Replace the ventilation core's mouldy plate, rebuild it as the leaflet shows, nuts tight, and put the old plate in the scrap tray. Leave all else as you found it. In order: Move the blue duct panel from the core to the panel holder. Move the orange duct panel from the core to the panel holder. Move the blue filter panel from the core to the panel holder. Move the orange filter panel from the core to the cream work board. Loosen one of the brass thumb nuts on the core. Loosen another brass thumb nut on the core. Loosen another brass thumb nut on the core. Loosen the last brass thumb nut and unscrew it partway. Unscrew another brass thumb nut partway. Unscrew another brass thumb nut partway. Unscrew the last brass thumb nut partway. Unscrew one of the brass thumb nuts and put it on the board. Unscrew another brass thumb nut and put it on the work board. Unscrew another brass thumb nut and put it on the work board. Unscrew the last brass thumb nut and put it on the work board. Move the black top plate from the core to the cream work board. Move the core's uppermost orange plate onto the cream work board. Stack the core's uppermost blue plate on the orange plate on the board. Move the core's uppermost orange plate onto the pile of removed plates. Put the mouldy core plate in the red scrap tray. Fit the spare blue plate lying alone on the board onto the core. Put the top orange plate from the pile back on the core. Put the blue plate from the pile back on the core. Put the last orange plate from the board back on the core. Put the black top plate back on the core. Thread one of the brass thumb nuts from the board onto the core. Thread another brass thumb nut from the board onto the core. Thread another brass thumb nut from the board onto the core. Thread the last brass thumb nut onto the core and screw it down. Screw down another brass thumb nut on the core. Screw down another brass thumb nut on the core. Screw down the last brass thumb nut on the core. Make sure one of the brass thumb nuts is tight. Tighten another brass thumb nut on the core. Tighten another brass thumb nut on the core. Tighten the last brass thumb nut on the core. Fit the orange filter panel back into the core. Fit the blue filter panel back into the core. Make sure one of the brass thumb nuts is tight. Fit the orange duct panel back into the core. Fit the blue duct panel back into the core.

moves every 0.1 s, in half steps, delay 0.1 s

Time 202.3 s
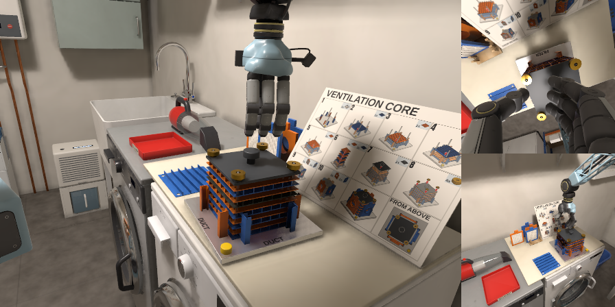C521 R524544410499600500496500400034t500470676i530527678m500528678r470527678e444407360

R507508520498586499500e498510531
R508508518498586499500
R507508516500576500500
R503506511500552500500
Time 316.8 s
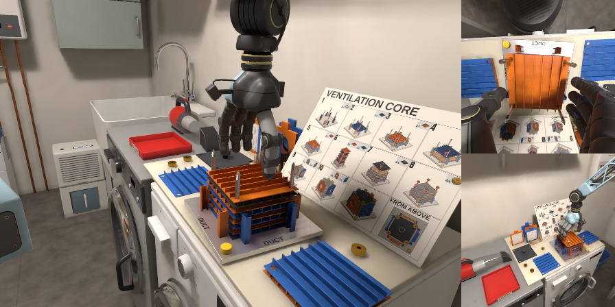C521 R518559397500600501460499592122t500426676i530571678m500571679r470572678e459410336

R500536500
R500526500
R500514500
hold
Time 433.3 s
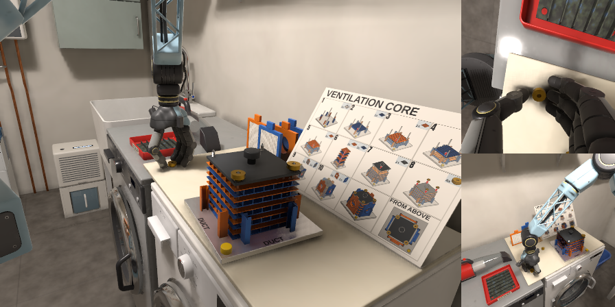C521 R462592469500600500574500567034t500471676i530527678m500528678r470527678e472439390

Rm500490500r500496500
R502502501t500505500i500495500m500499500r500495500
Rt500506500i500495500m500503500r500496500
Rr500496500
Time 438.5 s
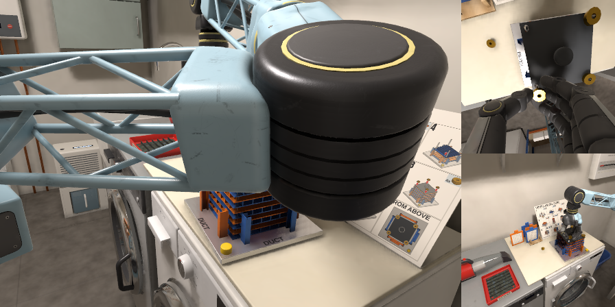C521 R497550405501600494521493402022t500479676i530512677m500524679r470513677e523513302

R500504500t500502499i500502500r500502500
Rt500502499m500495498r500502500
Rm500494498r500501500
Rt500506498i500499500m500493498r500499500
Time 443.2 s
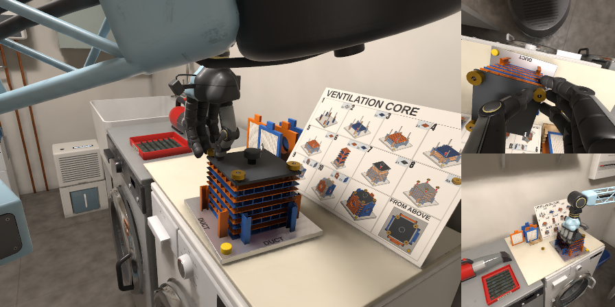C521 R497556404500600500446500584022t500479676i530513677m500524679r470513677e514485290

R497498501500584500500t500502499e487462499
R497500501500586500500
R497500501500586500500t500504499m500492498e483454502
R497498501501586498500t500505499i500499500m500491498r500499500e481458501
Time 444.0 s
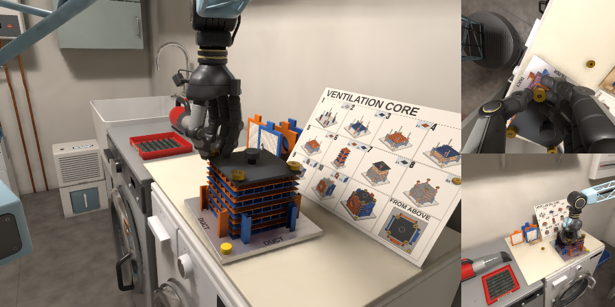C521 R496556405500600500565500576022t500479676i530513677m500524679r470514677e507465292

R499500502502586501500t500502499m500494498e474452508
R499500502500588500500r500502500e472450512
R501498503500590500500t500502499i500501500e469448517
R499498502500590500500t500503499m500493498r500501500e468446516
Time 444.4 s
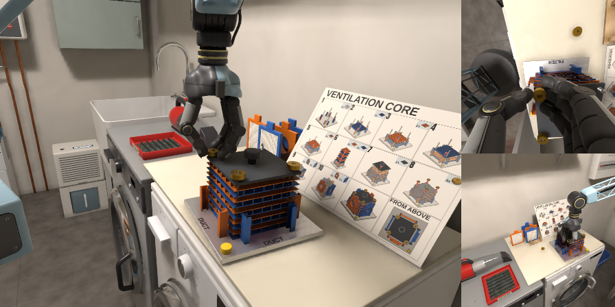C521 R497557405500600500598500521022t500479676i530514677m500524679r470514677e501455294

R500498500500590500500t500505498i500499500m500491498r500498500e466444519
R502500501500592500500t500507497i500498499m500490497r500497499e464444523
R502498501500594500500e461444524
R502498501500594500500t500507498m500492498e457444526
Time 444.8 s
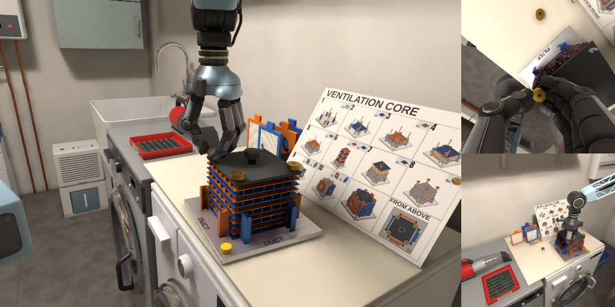C521 R497557405500600500589500455022t500479676i530513677m500524679r470514677e494443299

R502498501500594500500m500491497e455444530
R502498501500592500500i500499500m500490497e456446528
R501498498501570498500
R500498500501544498500m500491498
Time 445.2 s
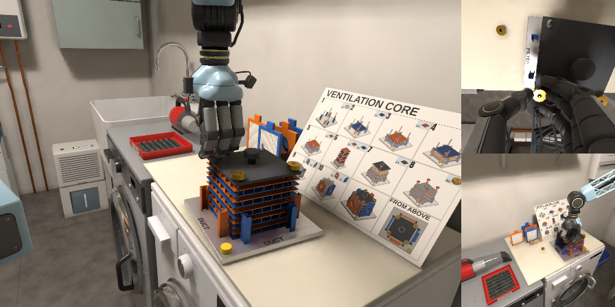C521 R497557405500600500539500408021t500479676i530512677m500524679r470513677e485431305

R500498500500532500500t500506498m500492498e486486508
R501500498502530501500t500505499i500501501r500501501
R501500498502530501500t500503499m500492498
R498500499500530500500t500503499i500502501m500493498r500502501e457458538
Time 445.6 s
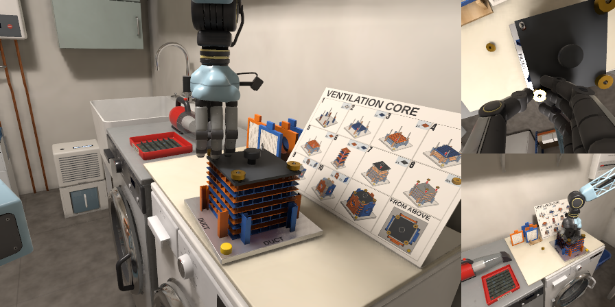C521 R498557405500600500511500401021t500479676i530512677m500524679r470513677e481427308

R500500500500530500500t500503499m500494498e435442560
R499500502500528500500t500503499e431442564
R500500500500526500500t500502499i500501500m500495499r500501500e435454560
R500500500500526500500r500501500e441460558
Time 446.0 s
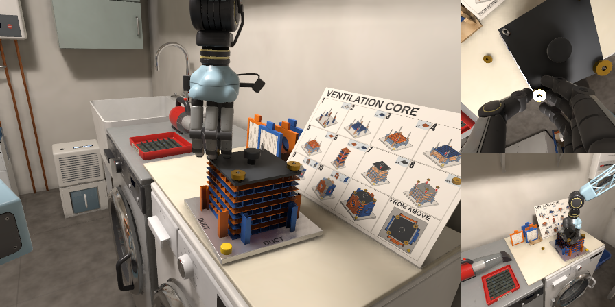C521 R498557405500600500489500401022t500478676i530513678m500524679r470514678e469417318

R500498500500526500500i500501500e445466556
R500500500500526500500t500503499e447472555
R500500500500526500500t500505499i500499500m500493498r500499500e448476553
R500498500500524500500t500506498e454480547
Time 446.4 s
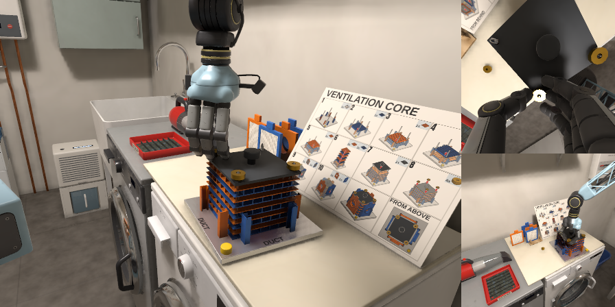C521 R498557405499600500469500405022t500478676i530514678m500524679r470515678e457409330

R500498500501516498500m500492498
Rt500505498m500493498
R500500500t500503499m500493498
Ri500501500m500494498r500501500
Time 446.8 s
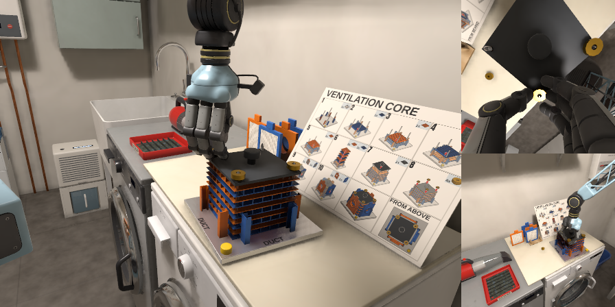C521 R498556405500600501458501409022t500479676i530513678m500524679r470514678e451406336

Rt500502499m500496499
Rt500501500i500501500m500498500r500501500
Rt500499500m500501500
hold
Rt500499500i500501500m500501500r500501500
Rt500499500m500501500
Rt500497500i500503500m500503500r500503500
Rt500494499i500509500m500507499r500509500
Rt500493499i500512500m500508499r500511500
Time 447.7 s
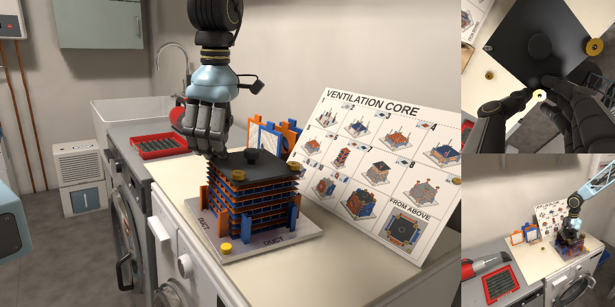C521 R498556405500600501458501409026t500477676i530515678m500526679r470516678e451407336

Rm500505499
Rt500497500m500500499
Rm500497500
R500496500m500496500
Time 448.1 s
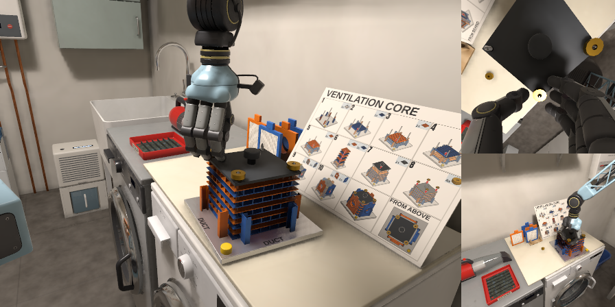C521 R498556405500600501458501409039t500470676i530527678m500533678r470526678e451407336

R500480500m500496500e477492508
R500464500499496502500m500497500e462486510
R501462510500478500500e473490503
R508472518500456500500
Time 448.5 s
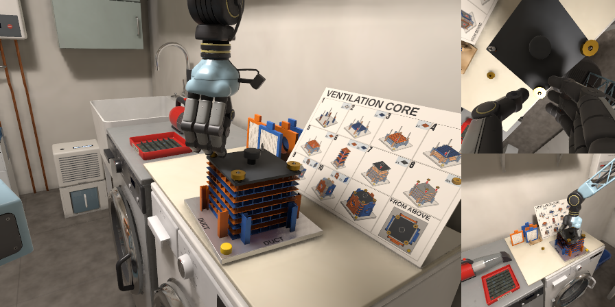C521 R498553405500600500459500409035t500470676i530527678m500528678r470527678e446405337

R513480533500432500500
R518486549500416500500e549520496
R520494558500406500500e567530497
R523506560500402500500e576536500
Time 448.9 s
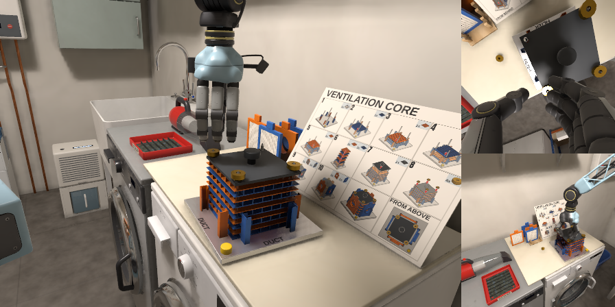C521 R500547412500600500505500400034t500470676i530527678m500528678r470527678e450406336

R523514560500402500500e581542503
R520522558501402498500e583548504
R518532552501402498500e583554504
R519538548500402500500e582560506
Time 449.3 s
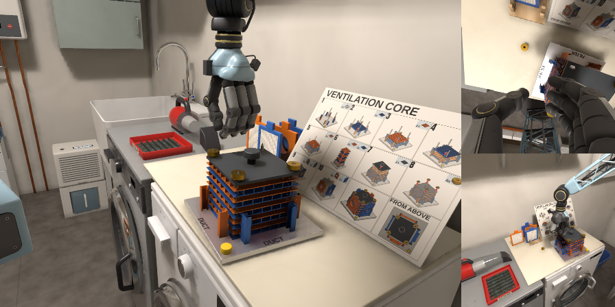C521 R505550425500600500571500429034t500470676i530527678m500528678r470527678e467415337

R516544544500404500500e582564506
R515546541503404499500e578566506
R515550539503402499500e574570508
R512550539500402500500e570574511
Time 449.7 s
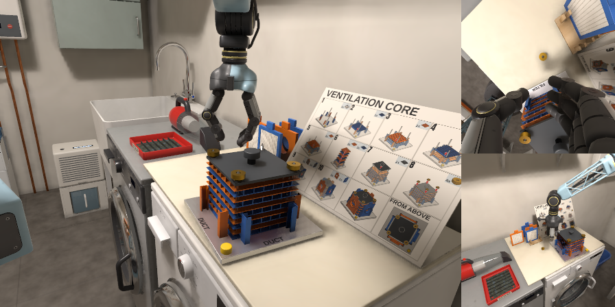C521 R509559434500600500600500494034t500470676i530527678m500528678r470527678e485429339

R511552537500402500500e566576513
R512552535501402498500e560576512
R513552533503404499500e556576511
R511552532501406498500e550574513
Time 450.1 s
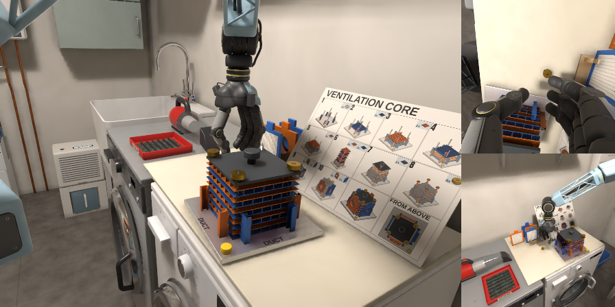C521 R511570442500600500578500563034t500470676i530527678m500528678r470527678e500446342

R511550529501412498500e542570515
R507548525500420500500e536564514
R505540515500440500500e526548508
R503530506501462498500e516532505
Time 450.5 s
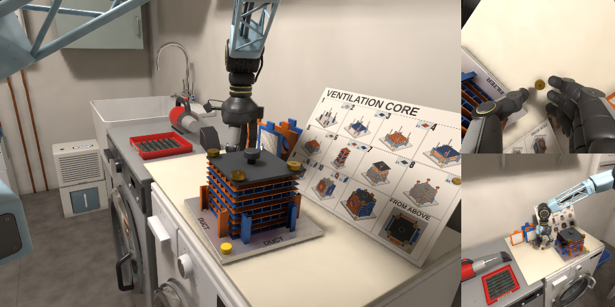C521 R513581449499600500523500597034t500470676i530527678m500528678r470527678e510462345

R500518500501480498500e507516500
hold
R498500499
hold
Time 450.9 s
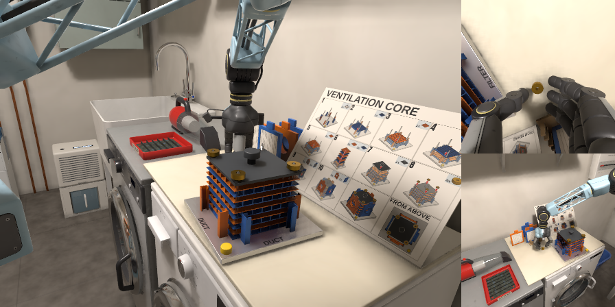C521 R514586450500600500504500600034t500470676i530527678m500528678r470527678e512466345

hold
hold
R501514498500502500500
R499528497
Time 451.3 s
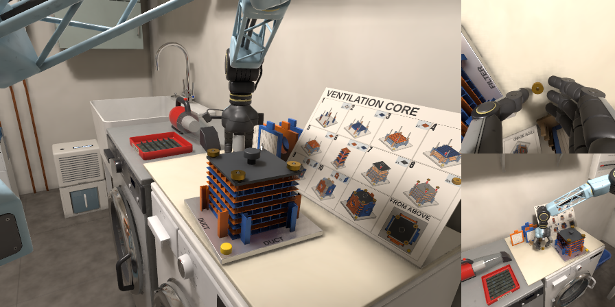C521 R514586449500600500504500600034t500470676i530527678m500528678r470527678e512466345

R499532497
R499526497
R500514500
hold
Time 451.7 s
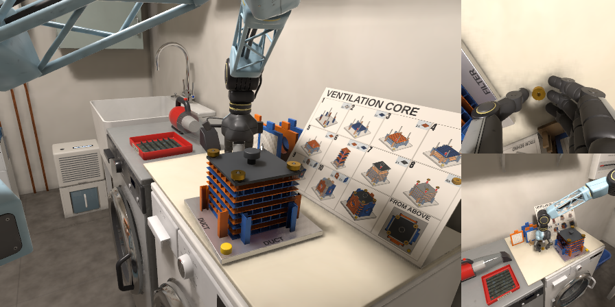C521 R514592449500600500505500600034t500470676i530527678m500528678r470527678e513468347

R500502500
hold
Rt500501500i500499500m500499500r500499500
Rt500505500i500496500m500495500r500496500
Rt500508500i500492500m500492500r500492500
Rt500502500i500500501m500499500r500500501
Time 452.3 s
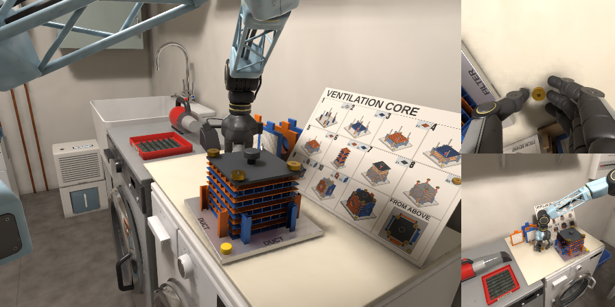C521 R514592449500600500505500600031t500471676i530525678m500525678r470525678e513468347

Rt500507498i500498499m500498499r500498499
Rt500512496i500495498m500495498r500496498
Rt500513496r500494498
Rm500494499r500495499
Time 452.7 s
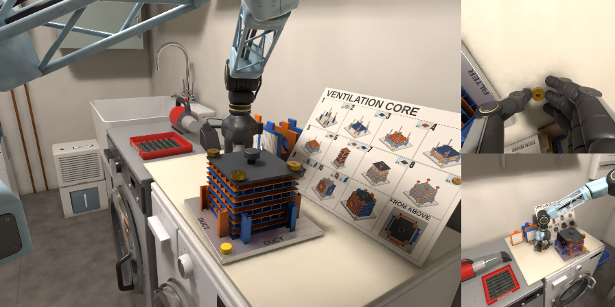C521 R514592449500600500505500600022t500478675i530520677m500522677r470521677e513468347

Rm500493499
Rt500507498i500498500m500492498
Rm500491498r500499500
hold
R500498500
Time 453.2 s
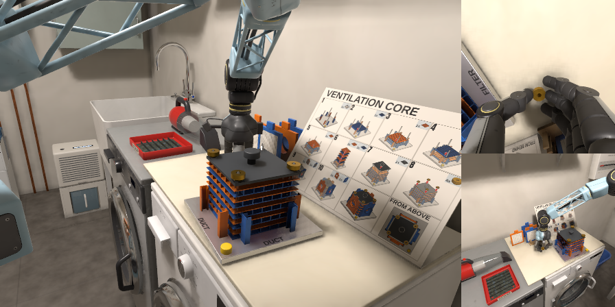C521 R514592449500600500505500600021t500479674i530517676m500523678r470517676e513468347

R500480500e499496495
R500460500e494486490
R500444500500498500500e489474487
R501438498500492500500t500507498i500499500m500489497r500499500e490474485
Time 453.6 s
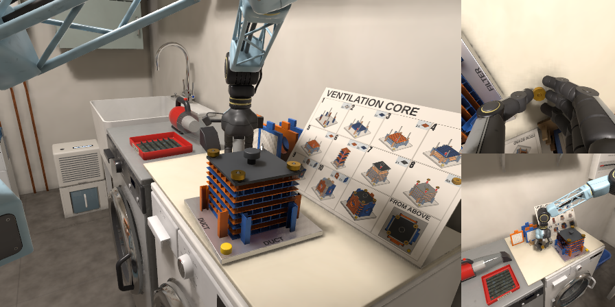C521 R514586449500600500505500600021t500479674i530516676m500524678r470516676e512467345

R502446497500470500500
R503458490500444500500
R505464487502428501500e508512466
R507460483501422503500e513518461
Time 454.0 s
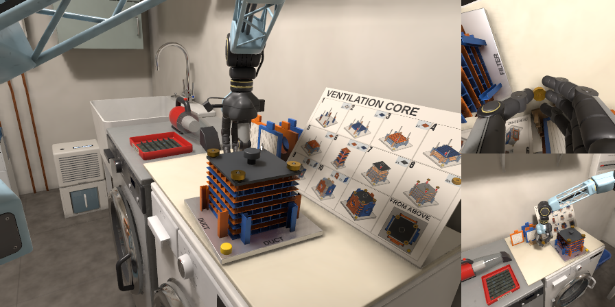C521 R514575448500600501476499597021t500480675i530515676m500524679r470516676e511463341

R509460480501420503500e513520461
R508462479502420501500e510518462
R509466477500420500500e509518464
R509464477500418500500i500499500m500488496r500499500e509518468
